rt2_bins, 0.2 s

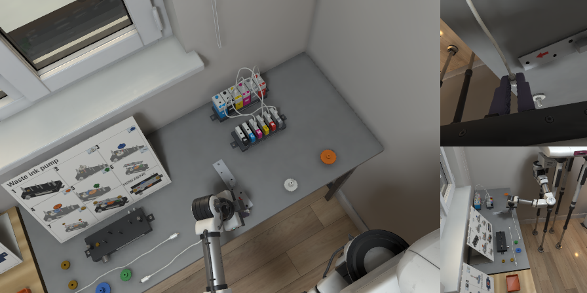R 544 137 55, -9 -45 -89, 98 -19 0, 11. Base. Camera 309 246 1245, 37 -12 -92, -49 -87 -8

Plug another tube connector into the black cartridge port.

0 141 123 143 148 122 109 255 128 128 128
